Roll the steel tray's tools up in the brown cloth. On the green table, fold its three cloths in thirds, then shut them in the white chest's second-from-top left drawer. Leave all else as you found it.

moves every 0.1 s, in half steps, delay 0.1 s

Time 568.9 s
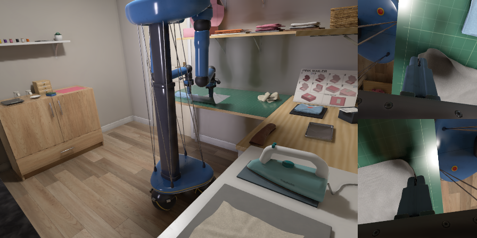C521 R566624702500600500435500424002e538572626 L520623741500600500565500576002e450572700

R512472514 L512472514
R504490505
hold
hold
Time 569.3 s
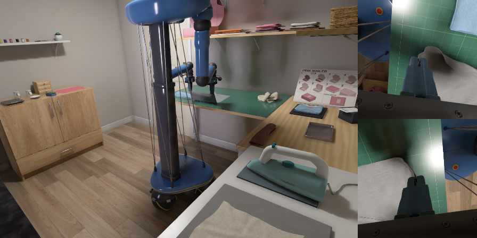C521 R568619704500600500435500424002e540572631 L522619743500600500565500576002e455572702

L500500500
hold
hold
L501500502
hold
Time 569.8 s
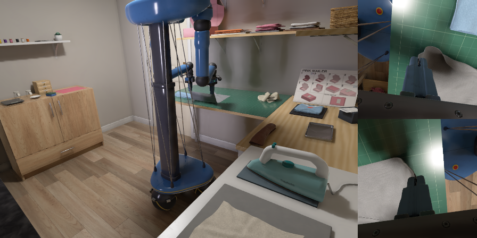C521 R568619704500600500435500424002e540572630 L522619744500600500565500576002e455572702

hold
hold
R510466512509500492500 L510466512509500492500
R522430526518500484500 L522432526517500486500
R526418530521500482500 L526418530521500485500
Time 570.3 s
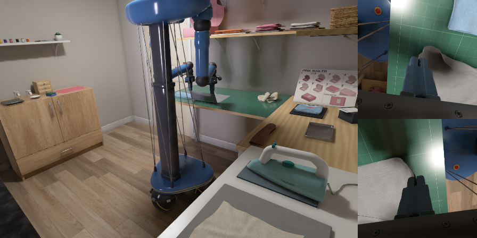C521 R570614706504600505435506424002e540572630 L524614745504600504565494576002e455572702

R527420532521500482500 L527418532523500483500
R527420532521500482500 L527420532521500482500
R527418532520500483500 L526420530521500482500
R527418532520500483500 L526418530521500482500
